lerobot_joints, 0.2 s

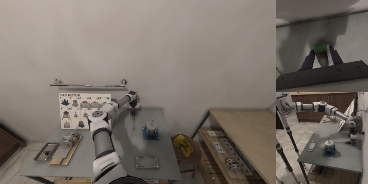R joints -23 81 100 66 94 77 145, 854 -119 12, 0 0 -100, -18 -98 0, 46. Torso joints 658. Base. Camera 255 -20 705, 79 -19 -58, -23 -97 0
{"j1.pos": -22.6, "j2.pos": 81.5, "j3.pos": 100.4, "j4.pos": 66.3, "j5.pos": 93.6, "j6.pos": 77.0, "j7.pos": 145.4, "grip.pos": 42, "t1.pos": 657.7, "forward.pos": 0.0, "left.pos": 0.0, "turn_left.pos": 0.0}

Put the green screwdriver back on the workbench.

{"j1.pos": -22.7, "j2.pos": 81.8, "j3.pos": 100.2, "j4.pos": 66.7, "j5.pos": 93.5, "j6.pos": 77.2, "j7.pos": 145.2, "grip.pos": 42, "t1.pos": 657.8, "forward.pos": 0.0, "left.pos": 0.0, "turn_left.pos": 0.0}
